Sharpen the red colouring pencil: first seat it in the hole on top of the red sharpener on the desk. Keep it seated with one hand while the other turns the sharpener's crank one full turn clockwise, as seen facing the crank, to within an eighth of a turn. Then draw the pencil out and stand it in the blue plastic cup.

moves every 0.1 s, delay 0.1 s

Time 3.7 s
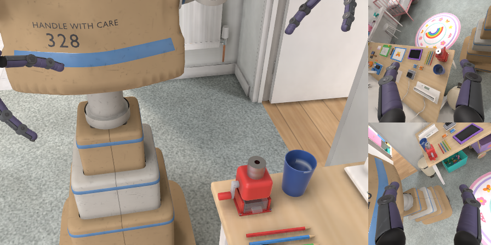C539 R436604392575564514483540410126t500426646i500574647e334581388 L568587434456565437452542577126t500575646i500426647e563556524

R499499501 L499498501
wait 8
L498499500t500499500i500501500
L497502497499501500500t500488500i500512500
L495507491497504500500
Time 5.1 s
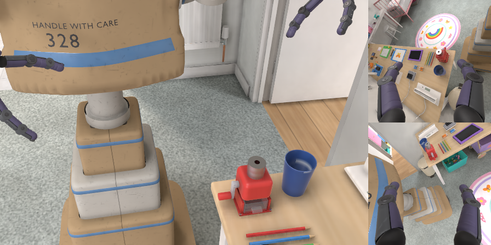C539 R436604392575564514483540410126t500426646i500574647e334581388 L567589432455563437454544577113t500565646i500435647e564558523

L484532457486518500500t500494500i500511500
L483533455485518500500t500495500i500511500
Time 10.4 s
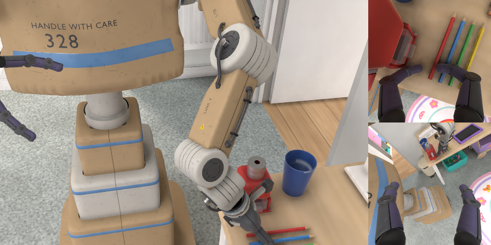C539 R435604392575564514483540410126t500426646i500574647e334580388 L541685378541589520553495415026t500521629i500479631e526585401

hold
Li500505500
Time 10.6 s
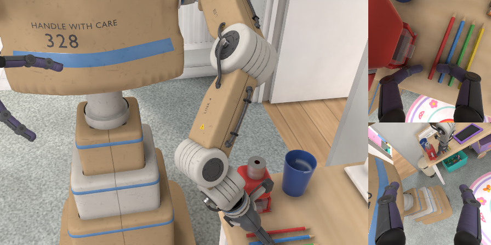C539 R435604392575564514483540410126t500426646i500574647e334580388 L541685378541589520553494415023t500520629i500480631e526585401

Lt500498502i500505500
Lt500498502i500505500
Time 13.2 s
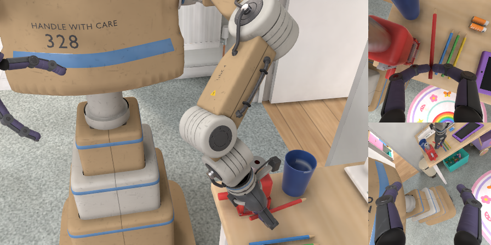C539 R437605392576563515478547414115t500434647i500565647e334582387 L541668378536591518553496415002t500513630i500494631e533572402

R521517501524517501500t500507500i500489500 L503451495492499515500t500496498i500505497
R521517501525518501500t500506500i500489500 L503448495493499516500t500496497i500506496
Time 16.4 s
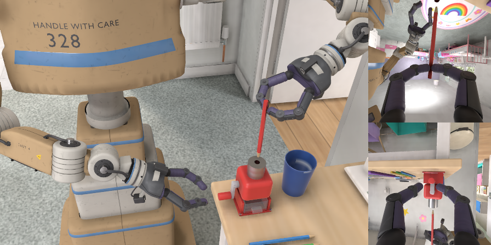C539 R510673395590544501499500600027t500478646i500522647e393638410 L539617401421547460550511414002t500512629i500493632e586580487

hold
hold
L499500501
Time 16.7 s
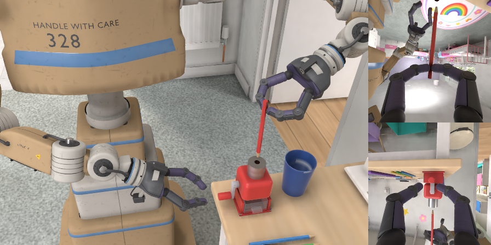C539 R510673395590544501499500600027t500478646i500522647e393638410 L539617401421547460550511414002t500512629i500493632e586580487

L499502501
L500505501500500501500
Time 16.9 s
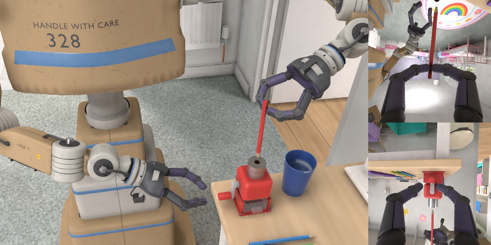C539 R510673395590544501499500600027t500478646i500522647e393638410 L539617401421547460550511414002t500512629i500493632e586580487

L500507501
L500507501
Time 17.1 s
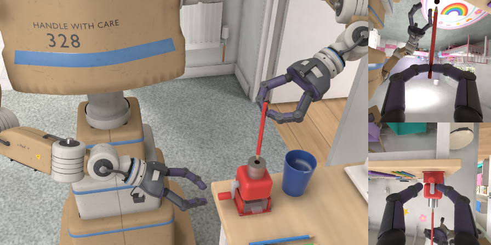C539 R510673395590544501499500600027t500478646i500522647e393638410 L539619401421546460550511414002t500512629i500493632e586580487

R500498501 L499507501500499500500
R504500502 L499507501
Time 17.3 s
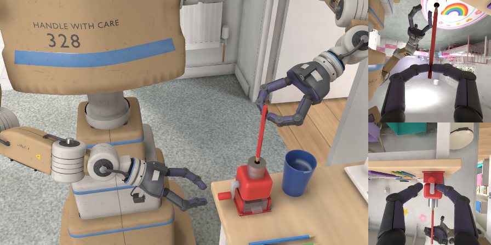C539 R510673395590544501499500600027t500478646i500522647e393638410 L540621401421546460550511414002t500512629i500493632e586580487

R508502502 L499507501t500497499i500506496
R506501501e507494493 L499504501
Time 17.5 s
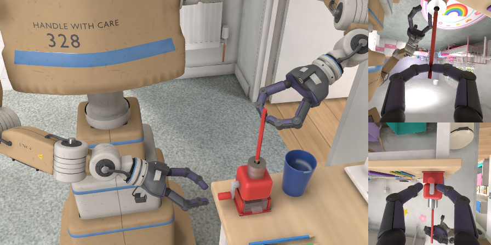C539 R511673395590544501499500600027t500478646i500522647e394638410 L540623401421546460551512415002t500512629i500493632e586580487

R502499501e501491486
Re499490484
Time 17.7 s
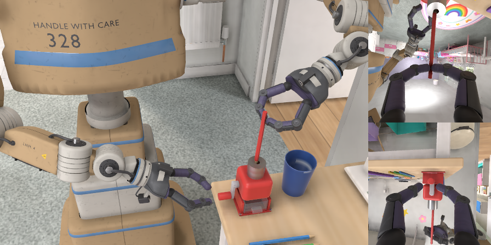C539 R513673395590544501499500600027t500478646i500522647e395637410 L540624401421546460551512415002t500512630i500493632e586580487

R500499501e501489485 L498499501
R508502502t500505499i500492498e511491493 L499504501
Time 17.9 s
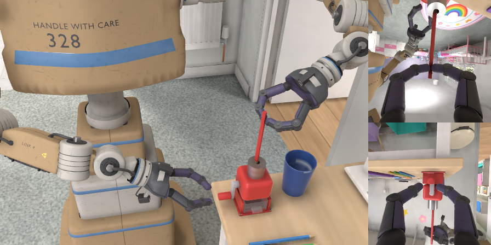C539 R513673396590544501499500600027t500478646i500522647e395635406 L539624401421546460551512415002t500512630i500493632e586580487

R516504504t500502500i500498500e520494502 L499510501
R518504504t500507498i500489497 L499512501
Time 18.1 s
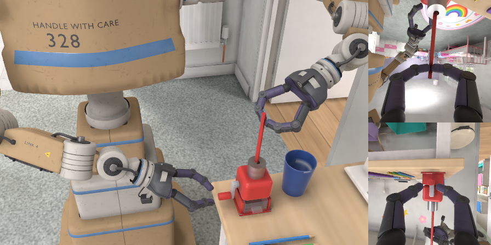C539 R515674396590544501499500600023t500480645i500519646e396633404 L539625401421546460551512415002t500512630i500493632e586580487

R513502504t500499501i500502501 L499511501
R506500502e510495499 L499507501
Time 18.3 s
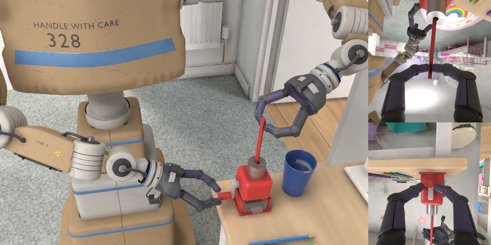C539 R519676397590544502498500600016t500482645i500515645e401632405 L540628401421546460550512414002t500512630i500493632e587580487

Re504494494
Rt500499500i500500501e502493492
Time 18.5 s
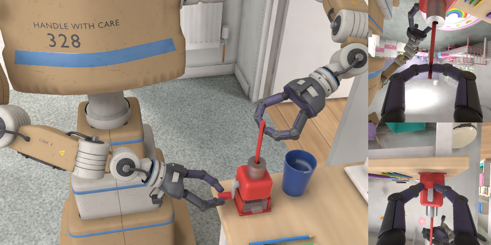C539 R520676397590544501499500600021t500480646i500518646e403631406 L540630401421546460551512414002t500512630i500493632e587580486

R501499501t500505499i500493498 L498501501
R503500502t500501500i500499500 L499503501
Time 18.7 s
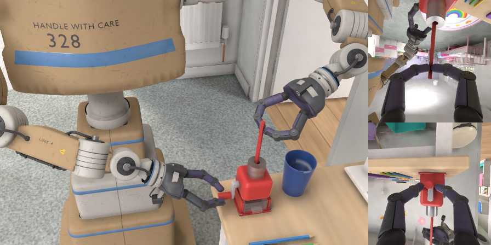C539 R520676397590544501498500600022t500480646i500519647e403630404 L540630401421546459551511415002t500512630i500493632e587580486

R503499502t500507498i500491497 L499503501501500500500
Rt500500501i500502501 Li500508495
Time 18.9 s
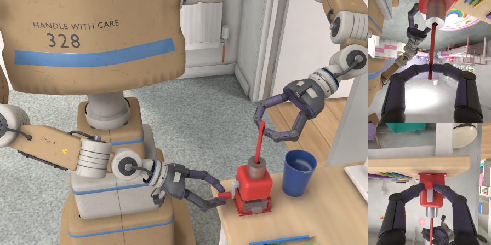C539 R521676397590544501499500600017t500482646i500515646e404629404 L540631401421546459551511415002t500512630i500493632e587580486

Lt500496498i500509494
Li500508495
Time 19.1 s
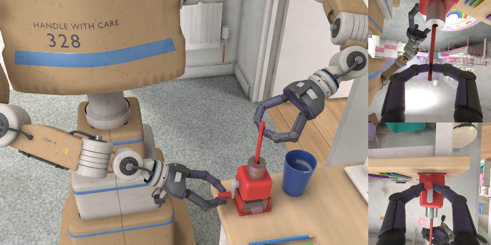C539 R521676397590544501499500600016t500482646i500515646e405629404 L540631401421546460551512415002t500512630i500493632e587580486

R499499502 Lt500497499i500506496
R498501508
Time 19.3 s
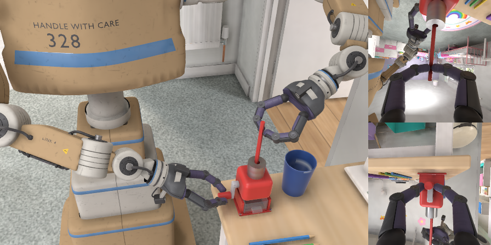C539 R521676397590544501499500600018t500482647i500517647e405629404 L539631401421546460551512415002t500512630i500493632e587580486

R496503515t500500499
R495501519
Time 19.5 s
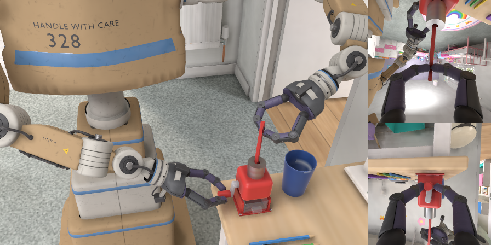C539 R521677399590544501499500600019t500482647i500517647e404630405 L539631401421546460551512415002t500512630i500493632e587580486

R496496520t500501499
R496490516
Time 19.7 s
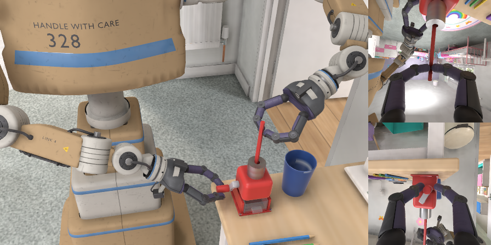C539 R520677403590544501499500600019t500481646i500517647e403631406 L539631401421546460551512415002t500512630i500493632e587580486

R497487512
R498486508t500502499
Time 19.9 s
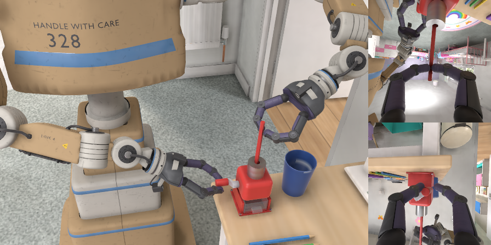C539 R520675406590544501499500600019t500481646i500517647e401633407 L539631401421546460551512415002t500512630i500493632e587580486

R499486504
R500489495t500502500
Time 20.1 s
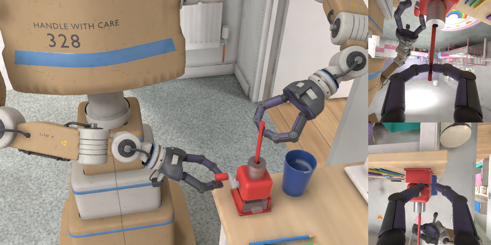C539 R520672408590544501499500600019t500482646i500517647e400633406 L539631401421546460551512415002t500512630i500493632e587580486

R501492489t500502500
R501490490t500501500 L499498501
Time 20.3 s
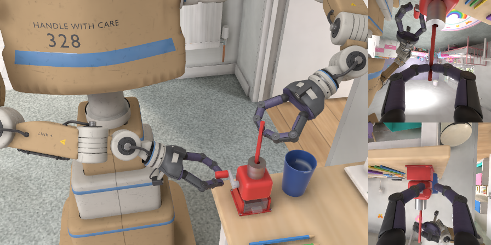C539 R520670406590544501499500600018t500483646i500517647e400632405 L539631401421546460551512415002t500512630i500493632e587580486

R500487494t500499500
R500485495
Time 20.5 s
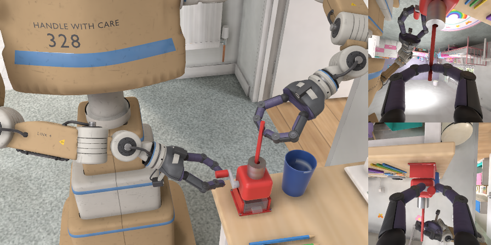C539 R520669404590544502498500600020t500483646i500520647e401631404 L540631401421546460551512415002t500512630i500493632e587580486

R500484493
R501484491i500495499
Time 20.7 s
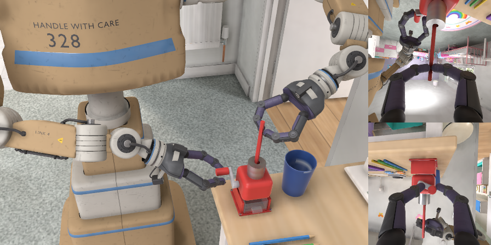C539 R520666403590544502498500600022t500482646i500521648e401630403 L540631401421546460551512415002t500512630i500493632e587580486

R501484489
R501485487i500493498
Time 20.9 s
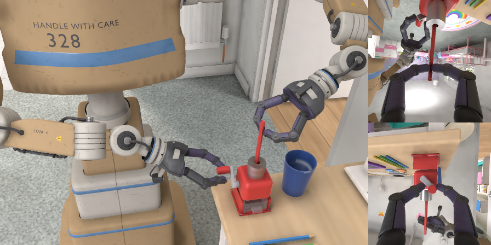C539 R521662401590544501498500600022t500482646i500521648e401629401 L540631401421546460551512415002t500512630i500493632e587580486

R501487486i500494498
R502490484
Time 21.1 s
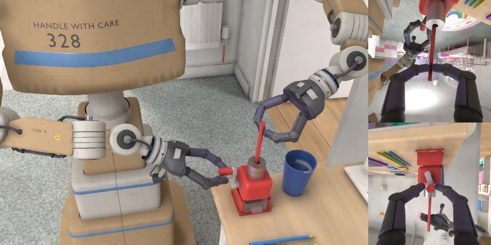C539 R521660398590544501499500600020t500482646i500518647e401627400 L540631401421546460551512415002t500512630i500493632e587580486

R502494483i500496498
R502497483i500497499
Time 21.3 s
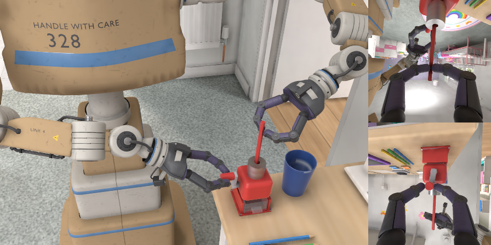C539 R522658395590544501499500600018t500482646i500516646e402625398 L540631401421546460551512415002t500512630i500493632e587580486

R502501483
R501506487
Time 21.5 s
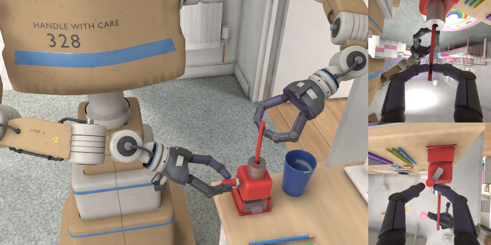C539 R523658391590544501498500600017t500482646i500515646e403623397 L540631401421546460551512415002t500512630i500493632e587580486

R500510490i500499500
R500511495
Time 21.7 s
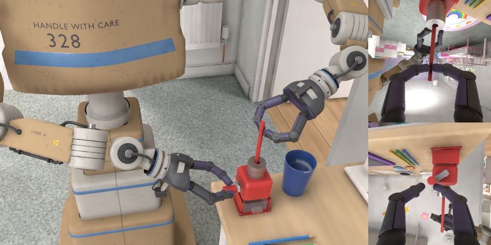C539 R523660388590544502498500600016t500482646i500515646e405622397 L540631401421546460551512415002t500512630i500493632e587580486

R499511499i500500501
R497507506i500501500
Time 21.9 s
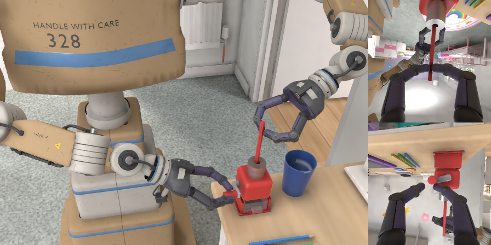C539 R524663387590544502498500600016t500482646i500515646e406622397 L540631401421546460551512415002t500512630i500493632e587580486

R496505512i500501500
R497507511i500501500
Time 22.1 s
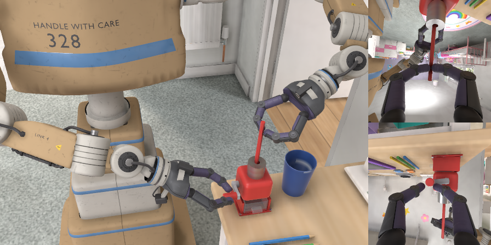C539 R523664388590544501499500600017t500482646i500515646e406623398 L540631401421546460551512415002t500512630i500493632e587580486

R498510507i500502500
R499512508i500502501
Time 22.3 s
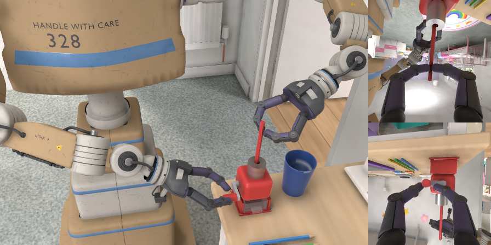C539 R523666390590544501499500600021t500479647i500516646e405625399 L539631401421546460551512415002t500512630i500493632e587580486

R498513510t500505499
R498514513t500507499
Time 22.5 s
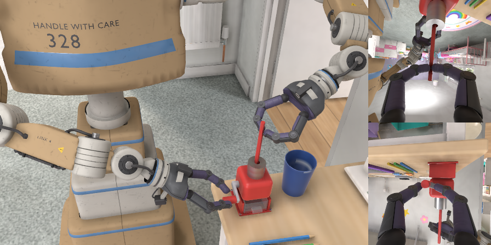C539 R523670391590544501499500600024t500476647i500517646e405626400 L540631401421546460551512415002t500512630i500493632e587580486

R497514513t500508498
R496512513t500505499
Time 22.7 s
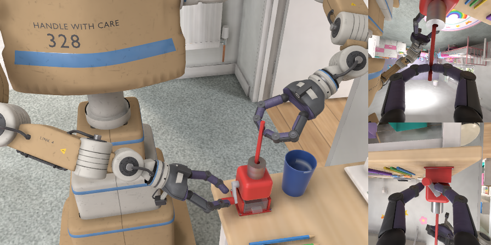C539 R522673394590544501499500600020t500482646i500518647e405627402 L540631401421546460551512415002t500512630i500493632e587580486

R496509513t500504499e500503504
R497505509e500500501
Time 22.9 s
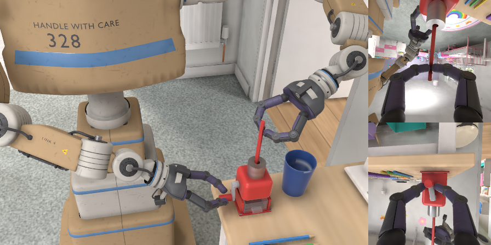C539 R522675396590544501499500600017t500484646i500518647e405629404 L540631401421546460551512415002t500512630i500493632e587580486

Rt500501500
R499499502
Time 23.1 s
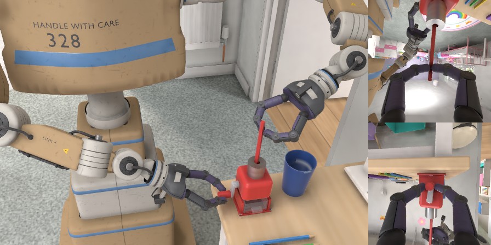C539 R521677398590544501499500600017t500485646i500518647e405629404 L540631401421546460551512415002t500512630i500493632e587580486

Rt500500499
Rt500500499
